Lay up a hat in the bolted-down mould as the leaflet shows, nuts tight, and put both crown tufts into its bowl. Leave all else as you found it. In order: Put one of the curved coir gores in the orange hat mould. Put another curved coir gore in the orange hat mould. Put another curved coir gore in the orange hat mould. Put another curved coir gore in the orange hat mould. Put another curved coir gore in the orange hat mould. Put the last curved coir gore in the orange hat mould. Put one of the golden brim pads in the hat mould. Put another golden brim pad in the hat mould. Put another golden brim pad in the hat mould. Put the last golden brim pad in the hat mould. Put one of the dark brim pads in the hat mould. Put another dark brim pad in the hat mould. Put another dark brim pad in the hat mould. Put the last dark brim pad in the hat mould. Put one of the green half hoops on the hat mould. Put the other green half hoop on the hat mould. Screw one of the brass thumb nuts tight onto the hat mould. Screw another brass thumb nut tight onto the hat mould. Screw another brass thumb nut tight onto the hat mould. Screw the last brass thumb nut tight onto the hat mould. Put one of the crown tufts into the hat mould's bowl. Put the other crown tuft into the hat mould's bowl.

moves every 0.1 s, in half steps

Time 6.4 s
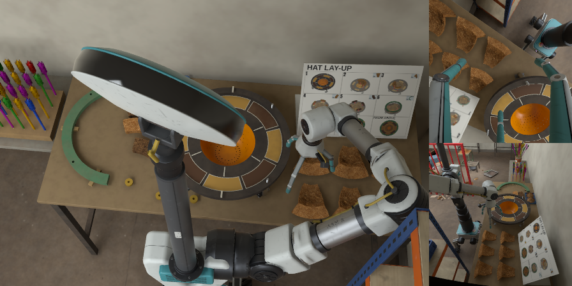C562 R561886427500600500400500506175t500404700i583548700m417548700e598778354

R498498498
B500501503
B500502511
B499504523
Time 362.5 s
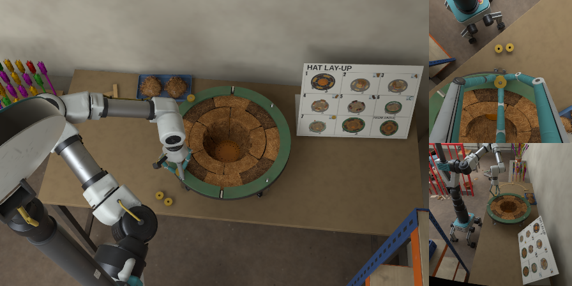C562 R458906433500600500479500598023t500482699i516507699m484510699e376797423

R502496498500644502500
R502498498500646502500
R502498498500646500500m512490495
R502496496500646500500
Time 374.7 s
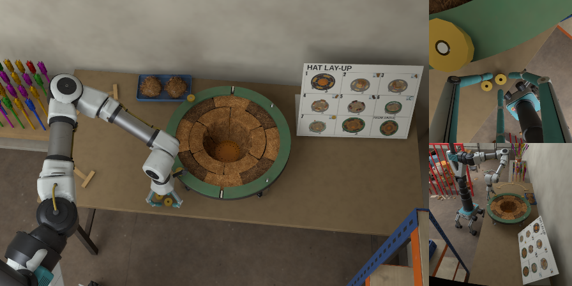C562 R445934417500600500495500400044t500472699i525514700m475514700e375826460

R500526498
R502518498
hold
hold
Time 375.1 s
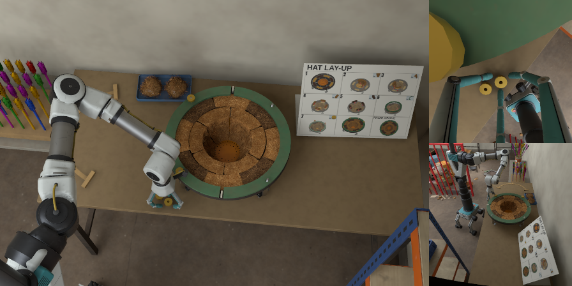C562 R446937418500600500495500400044t500472699i525514700m475514700e377826460

R500498496t500502500i497499500m503498500
Rt500508500i492496500m508496500
Rt500512500i489494500m511494500
Rt500503500i499499500m501499500
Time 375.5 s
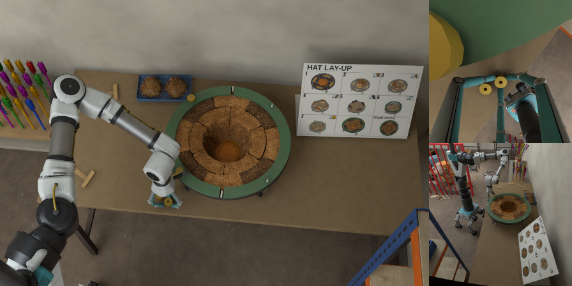C562 R445937418500600500495500400026t500481700i517510700m484510700e377826460

Rt500504499i494496498m506496498
Rt500507497i489493496m511494496
Rt500510497i487492496m513493496
hold
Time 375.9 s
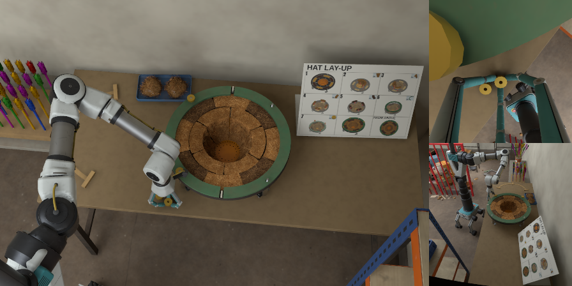C562 R445937418500600500495500400024t500482699i517509699m485509699e377826460

hold
R500476498i487493496
R500454496500496500500
R500436496500482500500
R502428496500464500500
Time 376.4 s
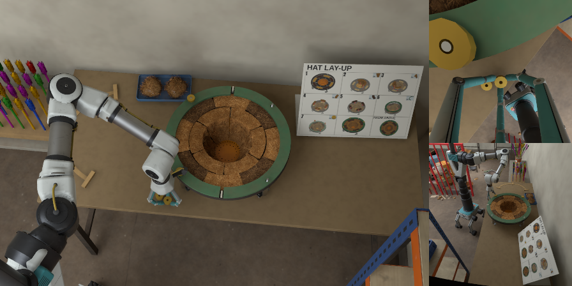C562 R445932417500600500498500400024t500482699i516510699m485508699e374825460

R502420498500440500500t500509498i486492495m513494496
R504412498500418500500i486491495m513493496
R508408497500402500500
R516412497500392500500t500510497m513493495
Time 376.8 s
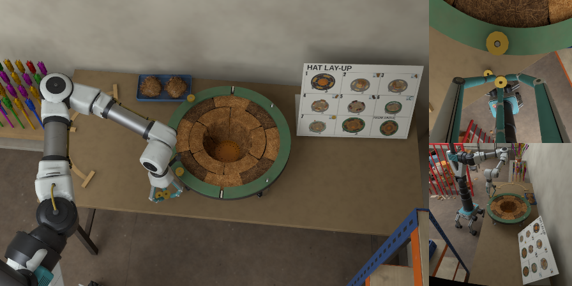C562 R446917417500600500539500408023t500482699i516509699m485508699e370823459

R532424499500388500500
R546438502500386500500
R560450503500386500500e552506504
R571458504500388500500e562504503
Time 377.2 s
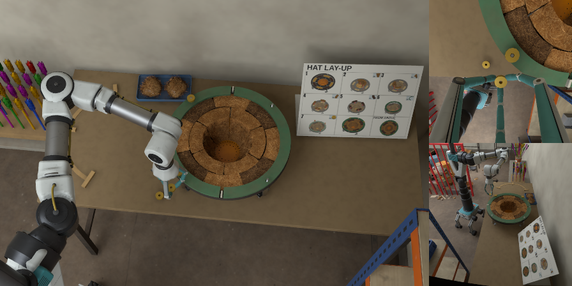C562 R452906418500600500588500452023t500482699i517509699m485508699e374822459

R579466506500388500500e570504502
R585472505500386500500e578506500
R591478505500386500500e582506497
R595482506500386500500e582506495
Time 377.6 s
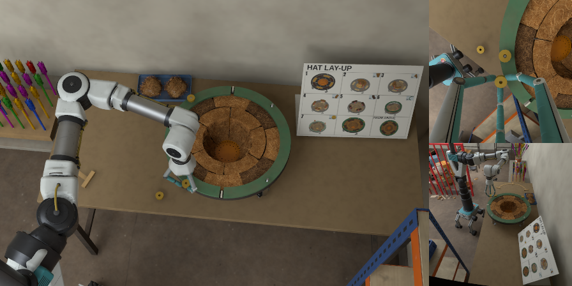C562 R466901420500600500599500517023t500482699i517509699m485508699e387823460

R597484506502388500500e588508491
R599486508502388500500e585514489
R601488506502386500500e589520485
R603490508500386498500
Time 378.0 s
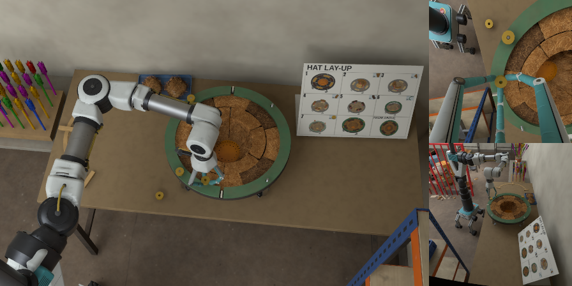C562 R483899422500600500567500574023t500482699i517509699m485508699e402825458

R603490508500386498500m513494495
R603488508502386498500
R601488508502388500500
R601488506502388500500
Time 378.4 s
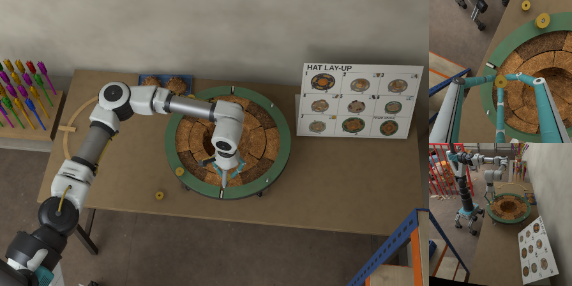C562 R501898424500600500506500600023t500482699i517509699m485509699e417830454

R601490508500388498500
R601490508502386498500
R599490508502388498500
R595490506502394500500
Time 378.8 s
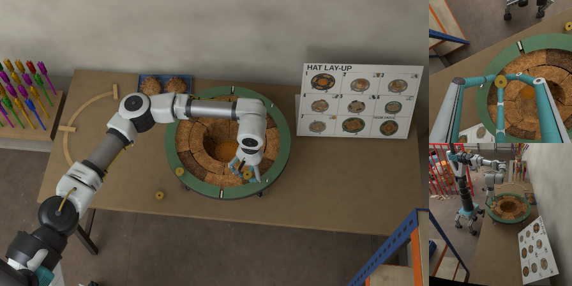C562 R519896426500600500443500582023t500482699i517509699m485509699e432835446

R583490505502408498500
R564492503502424498500
R542492503502448498500
R524494500500470498500
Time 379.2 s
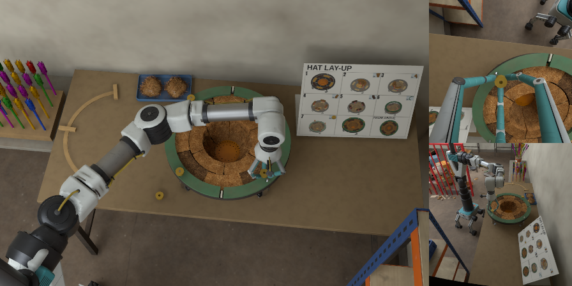C562 R531895427499600500412500547023t500482699i517509699m485509699e443837439

R512494501500482498500
R506496500502488498500
R504496500
hold
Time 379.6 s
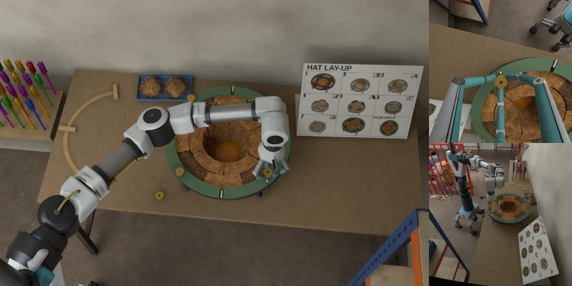C562 R533895427500600500408500539023t500482699i517509699m485509699e445837437

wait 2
R496496498
hold
R496502496498500500500
R498514494t500509497i485492494m513494496
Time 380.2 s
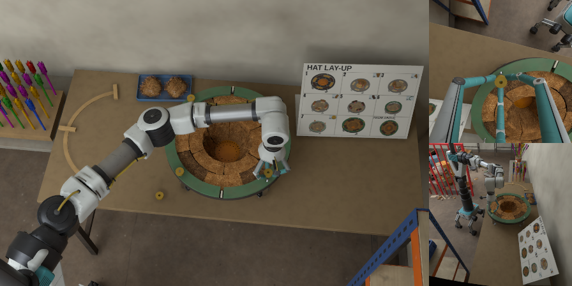C562 R534896427500600500408500538023t500482699i517509699m485509699e445837437

R498526494
R497530492
R497526492
R498520494
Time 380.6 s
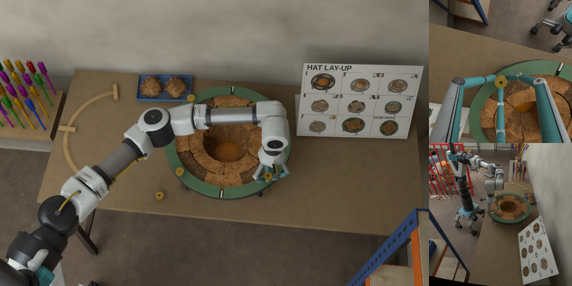C562 R534901426500600500408500538023t500482699i516510699m485509699e445838437

R498516496
R498514498
R498512498
R496512498
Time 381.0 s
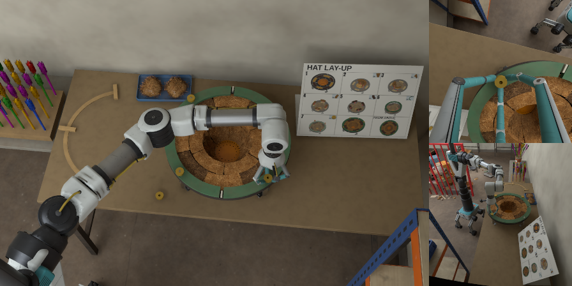C562 R534904426500600500408500538023t500482698i516510699m485509699e445839437

R496510498500526500500
R496504498500572500500
R496500498500614500500
R496498498500638500500
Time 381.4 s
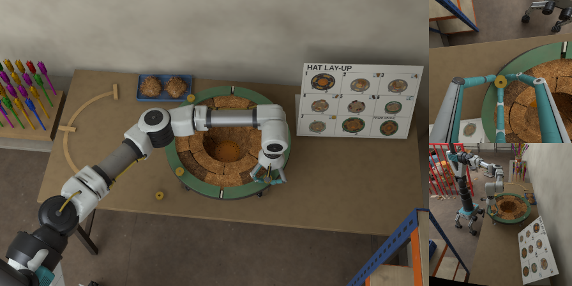C562 R534905426500600500432500574023t500482699i516509699m485509699e445839437

R496498498500646500500
R496498498500648500500
R496498498500648500500
R496498498500648500500
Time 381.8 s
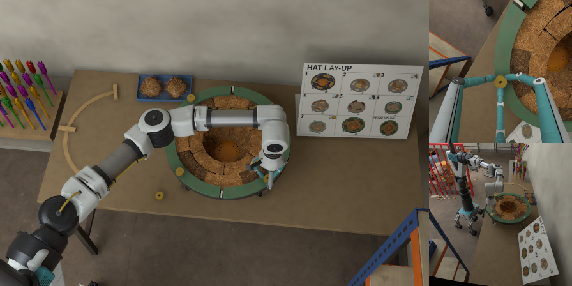C562 R534905426500600500512500599023t500482699i516509699m485509699e445839437

R496498498500648500500
R496498498500648500500
R496498500498650500500
R496498500498650498500
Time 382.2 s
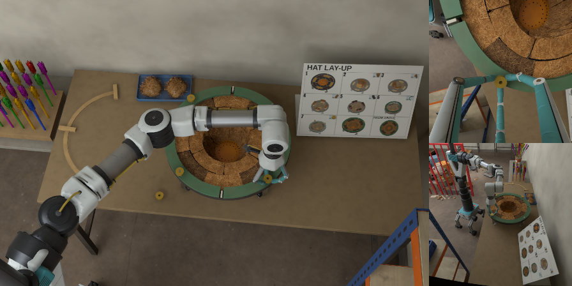C562 R534905426499600499584501554023t500482699i516509699m485509699e445839437

R496498500500648498500
R496498500500648498500
R496498498500648498500
R496498498500648500500
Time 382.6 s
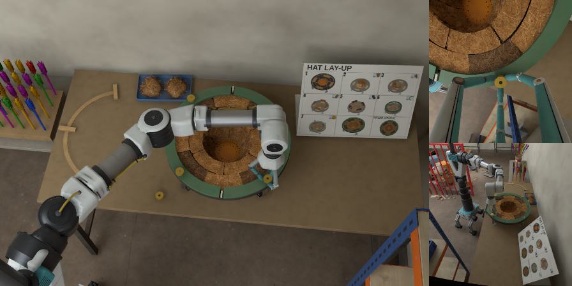C562 R534905426500600499595500470023t500482698i516509699m485509699e445839438

R496498498500648498500
R498498498500650498500
R498498498500650498500
R498498498500648498500
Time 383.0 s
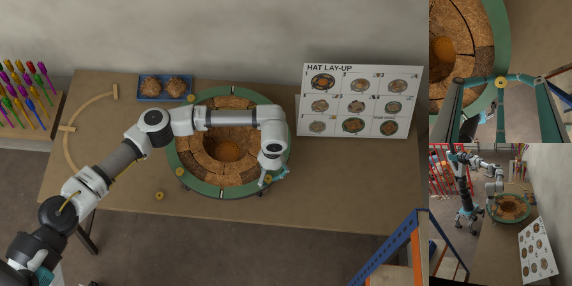C562 R533905426500600499538499408023t500482698i517509699m485509699e444839438

R498498498500648498500
R498498498500648498500
R498498496500650500500
R498498496500650500500
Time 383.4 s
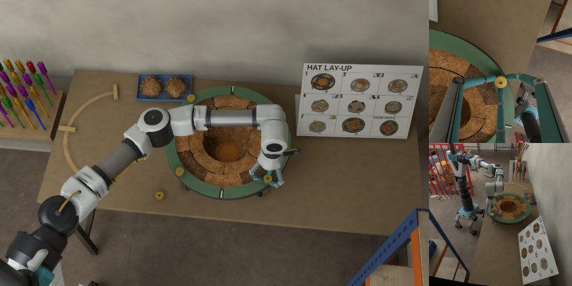C562 R533905426500600500454499411023t500481698i517509699m485509699e444839438

R498498496500648500500
R498498496500648498500
R496498496500622498500
R496498496500576498500
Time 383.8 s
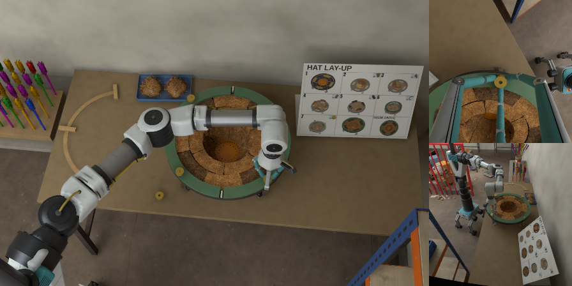C562 R533905426500600500404500471023t500481699i516509699m485508699e444839438

R496498496498534500500
hold
hold
R496498494500500500500
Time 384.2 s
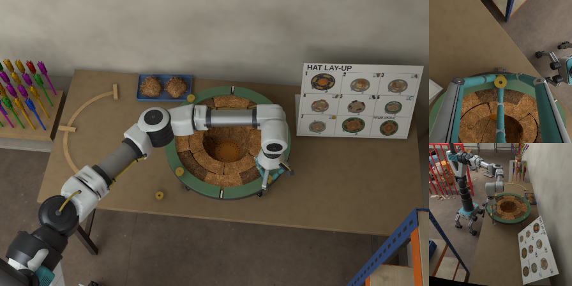C562 R534905426500600499402500479023t500481699i516509699m485508699e444839438

hold
hold
Rt500507499i489495497m510495497
Rt500502499i496498499m503498499
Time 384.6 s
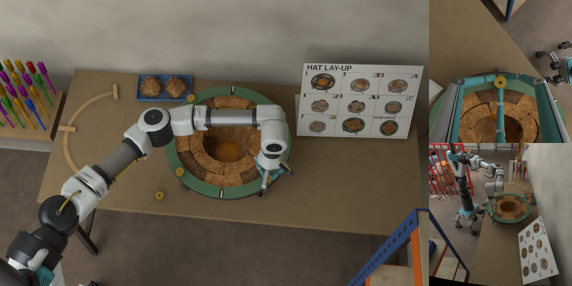C562 R533905426500600500402500479024t500480699i516508699m485508699e444839438

Rt500499500i501500500m500501500
Ri501501500m499501500
Rt500499500i502501500m499502500
Rt500498500i502502500m499502500
Rt500497500i503502500m498502500
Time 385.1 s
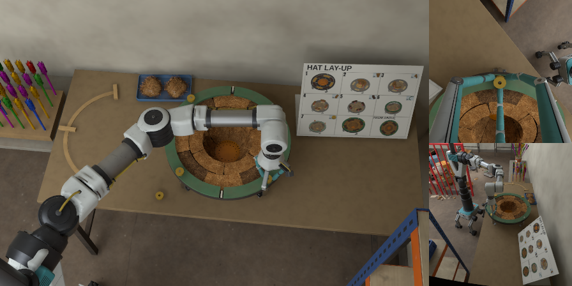C562 R533905425500600499402500479030t500478699i518510699m482509699e444839438

hold
Rt500500499
Rt500501500i501501500m498502500
R498496500500492500500t500499501m498502500
R498496500500452500500i501501501
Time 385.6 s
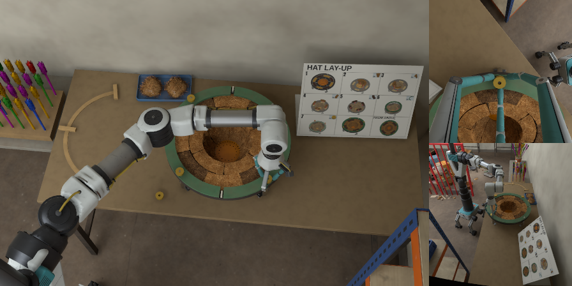C562 R533905425500600499402500478035t500476699i521512699m479512699e444839438

R498496498500404500500
R498498498500370500500
R496498498500356502500
R496496498500352502500
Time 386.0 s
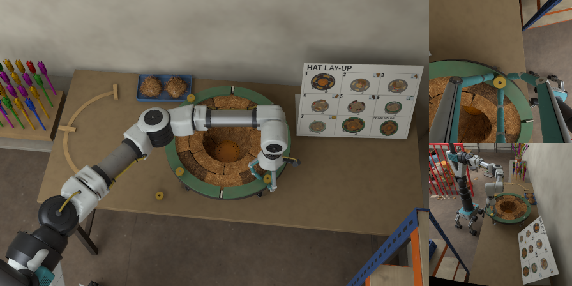C562 R533906426500600499435499424037t500475700i522512700m478512699e444839438

R498496498502350502500
R498496498502350500500
R498496498502350500500
R496496498500350500500
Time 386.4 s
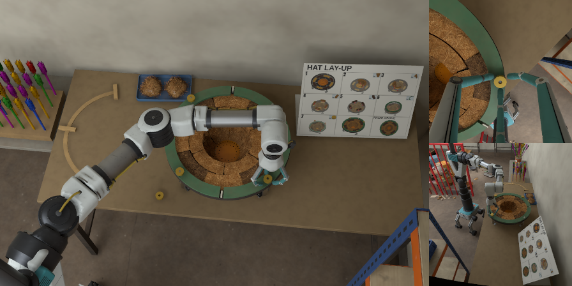C562 R533905425500600500517500402037t500475700i522512700m478512699e444839438

R498496500500350500500
R498498500500350502500
R498498498500350502500
R496498498500350502500
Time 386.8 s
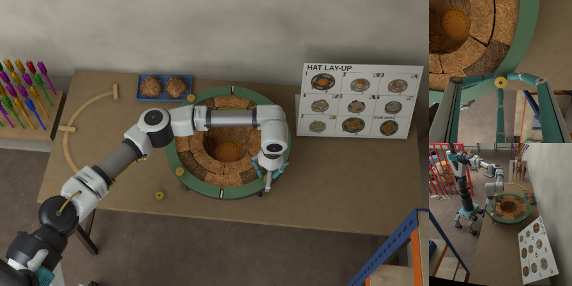C562 R533905426500600499587500451037t500475700i522512700m478512699e445839438

R496496498502350500500
R496496498502350500500
R498496498500350500500
R498498498500350502500
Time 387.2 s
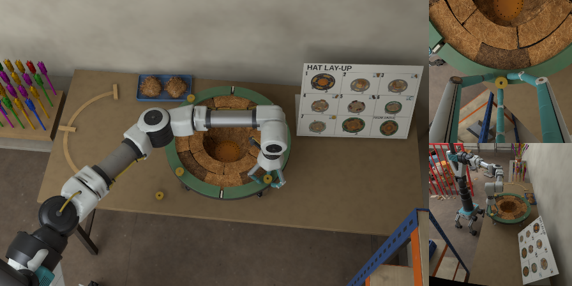C562 R533905425500600500593500536037t500475700i522512700m478512699e444839438

R498498500500350502500
R498498498500350502500
R498496498500350500500
R496496498500350500500
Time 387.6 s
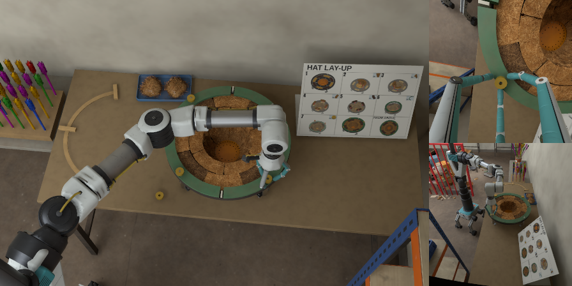C562 R533905426500600499531501595037t500475700i522512700m478512699e445840437

R496496498500350500500
R496496498500350500500
R498496498500350502500
R498496498500350502500
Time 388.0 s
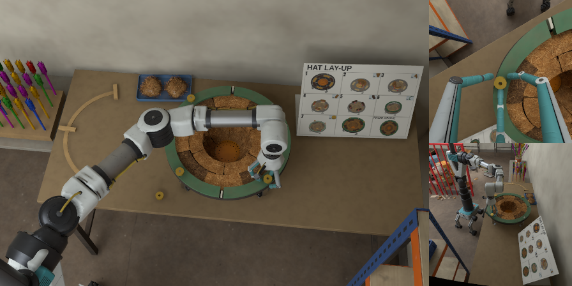C562 R533905426500600499446501584037t500475700i522512700m478512699e444840438

R498496498500358502500t500503500i497498500m502499500
R498498498502396500500t500509500i495497500m507496500
R496498498502442500500t500505500i495497500m509495500
Rt500506500i495497500m504498500
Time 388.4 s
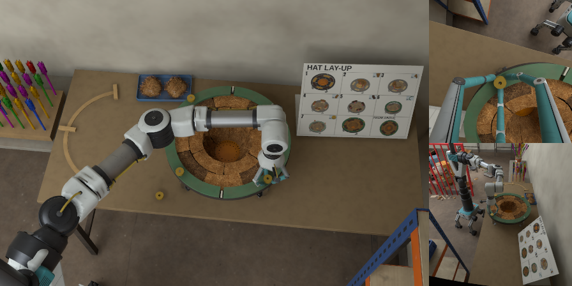C562 R533905426500600500406500533027t500480700i517510700m482510700e445840437

R496496498t500502499i498499499m502499499
Rt500508497i493496497m508496497
Rt500512496i488493495m514492495
hold
Ri490493496
hold
R496496498500508500500
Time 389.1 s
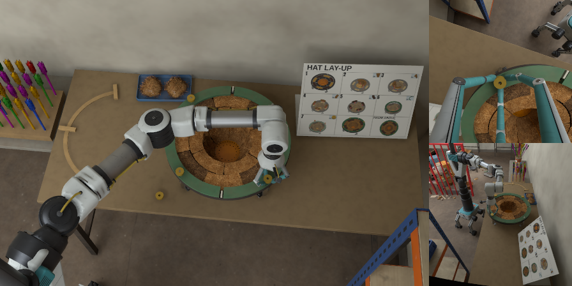C562 R533906426499600500405500531024t500481699i515509699m484510700e445840437

R496496498500548498500
R496496498498596498500
R496496498498632498500
R496496498500646500500i490494497m511490496
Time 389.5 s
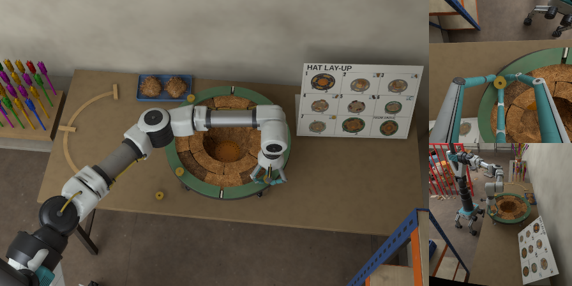C562 R533906426500600499427501569024t500482699i515508699m484510700e444840438

R498496498500650500500t500512497i488493496m513489495
R498496496500650500500t500513496i486492495m515488494
R498496496500650498500t500514495i484490494m517487493
R496496496500650498500t500510497i490493496m512490495
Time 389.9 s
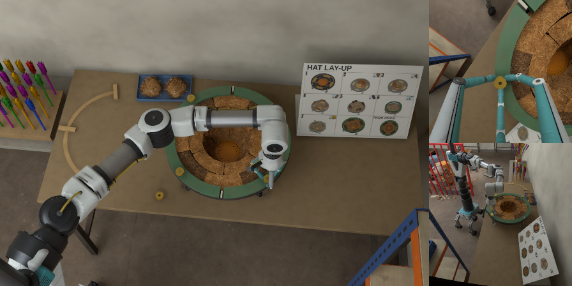C562 R533906426500600500506500600023t500482699i515509699m484511700e444840438

R496496496500650498500t500511497i488492496m513488495
R496496496500650500500t500512497i486491495m515487494
R496494496500652500500t500513496i484489494m517485493
R496496496500652500500
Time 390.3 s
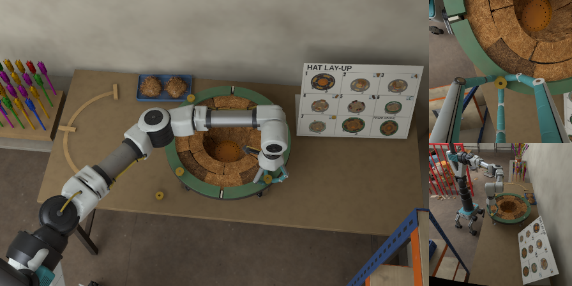C562 R533906426500600500581500558023t500483699i515509699m484511700e444840438

R496496496500652500500
R496494496498650500500m516485493
R496494496498650500500
R496496496498650498500
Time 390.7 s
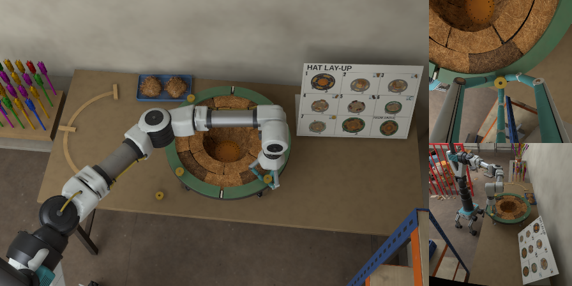C562 R534906426499600499596500474023t500483699i516509699m485511699e445840437

R496496496500650498500
R494494497500650498500i482491494m514485493
R494494497500652498500
R494494497500652500500
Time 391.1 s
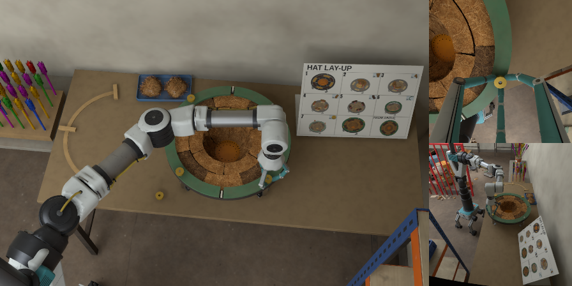C562 R534906426500600499541500409023t500482699i516508699m485510699e444840438

R494494498500652500500
R494494498500650500500
R494494498500650498500
R494494498500650498500
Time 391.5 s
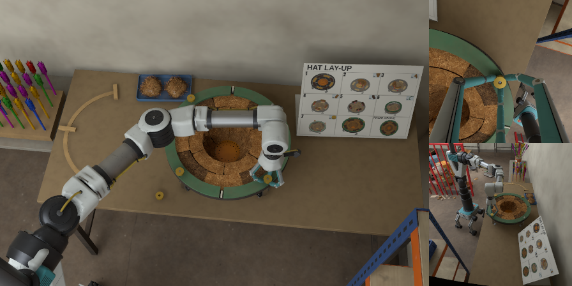C562 R534906425500600500455500411023t500481699i515508699m485509699e444840438

R496494498500650498500i484492494
R496494500500642500500t500512497i488494496m511490496
R496494500500604500500t500504499i496498499m504497499
R496494500500558500500t500499500i501500500m500501500
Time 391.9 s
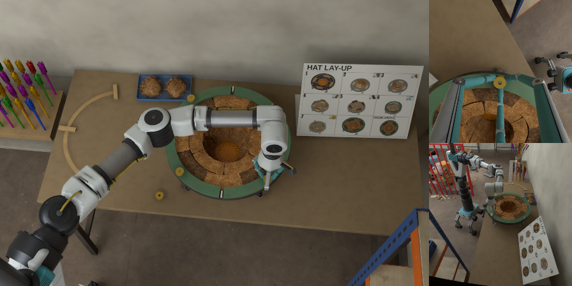C562 R533906425500600500404500471024t500481700i515508699m483509700e444839438

Rt500499500i501500500m499500500
Rt500498500i501501500m499500500
R498496498t500498500i502501500m498500500
Rt500495499i505503499m495502499
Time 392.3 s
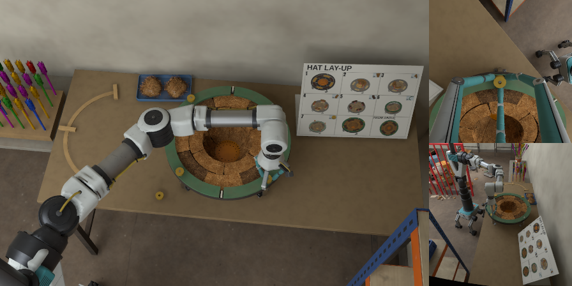C562 R533905426500600500402500481029t500478700i517509700m482510700e444839438

Rt500497500i505503500
Ri503503500m497502500
hold
R496498498
R494498498
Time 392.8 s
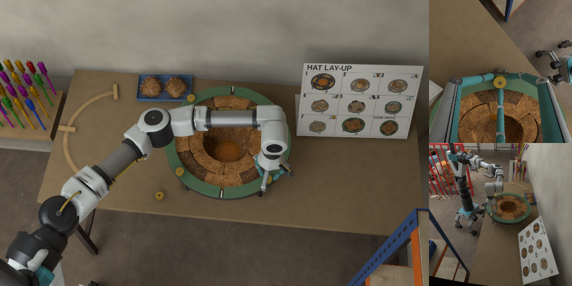C562 R533905426500600500402500481038t500475700i521512699m478513700e444839438

hold
hold
hold
hold
R496496500500452500500
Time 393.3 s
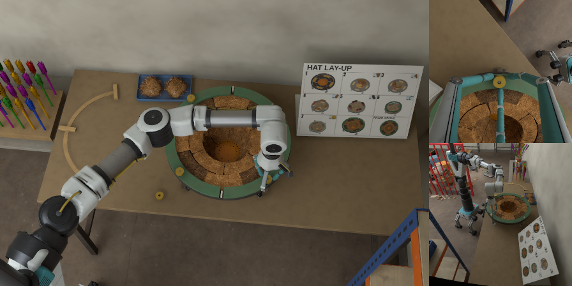C562 R533905426500600500402500481038t500475700i522512699m478513700e444839438

R496496500500402500500
R496496498500366500500
R498498498500354500500
R498498498500352500500
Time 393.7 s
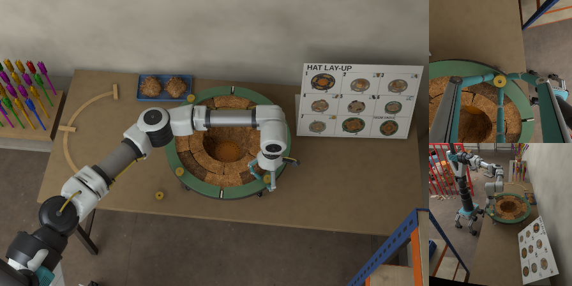C562 R533905426500600500434500425038t500475700i521513699m478513700e444839438

R498496498500350502500
R498496498500350502500
R498496498500350502500
R496498498502350500500
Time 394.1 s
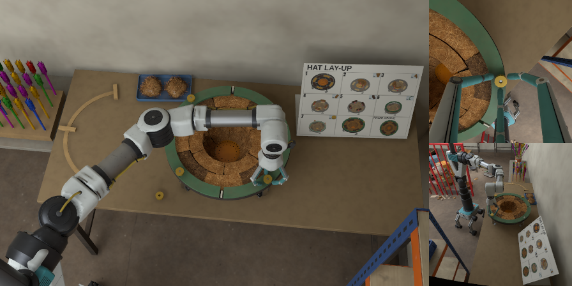C562 R533905426499600499516499401038t500475700i522513699m478513700e444840438

R496498498502350500500
R496496498502350500500
R498496498500350500500
R498496498500350502500
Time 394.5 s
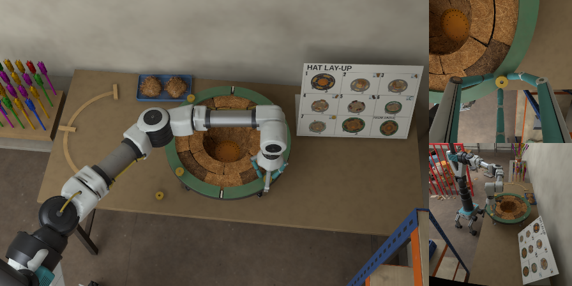C562 R533905426500600500587500450038t500475700i522513699m478513700e444840438

R498496498500350502500
R498496498500350502500
R498496498500350500500
R496498498500350500500
